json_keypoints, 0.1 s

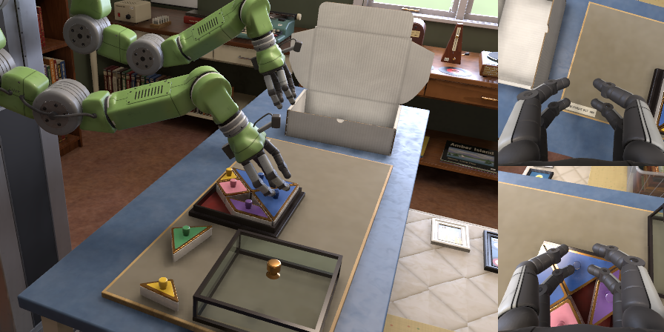R 669 -13 93, 61 17 -78, 26 -96 0, 35, tips 18 -26 147, 18 25 147, -18 18 145, -18 -18 145. L 570 319 162, 42 10 -90, 24 -97 0, 34, tips 18 25 146, 18 -25 147, -18 -25 147, -18 25 147. Base. Camera 934 -919 620, -31 83 -46, 92 38 6
{"right": {"points": [596.0, -33.2, 186.1, 661.5, 13.6, 92.9, 676.0, -39.4, 92.7], "thumb": [18.4, -25.7, 146.9], "index": [18.4, 25.4, 146.8], "middle": [-18.4, 17.8, 145.1], "ring": [-18.4, -18.4, 145.2]}, "left": {"points": [518.9, 306.4, 270.0, 576.0, 292.7, 161.9, 563.1, 345.2, 161.9], "thumb": [18.4, 25.3, 146.4], "index": [18.4, -24.8, 146.6], "middle": [-18.4, -24.9, 146.6], "ring": [-18.4, 24.9, 146.7]}, "base": [0.0, 0.0, 0.000]}

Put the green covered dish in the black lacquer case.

{"right": {"points": [578.7, -63.4, 201.7, 643.4, -22.9, 105.0, 652.8, -77.7, 104.4], "thumb": [18.4, -25.9, 146.8], "index": [18.4, 25.8, 146.8], "middle": [-18.4, 23.1, 146.1], "ring": [-18.4, -23.1, 146.2]}, "left": {"points": [518.4, 306.1, 270.3, 575.6, 292.4, 162.2, 562.6, 344.9, 162.3], "thumb": [18.4, 25.4, 146.4], "index": [18.4, -25.1, 146.6], "middle": [-18.4, -25.0, 146.5], "ring": [-18.4, 24.4, 146.3]}, "base": [-0.2, -0.2, 0.000]}
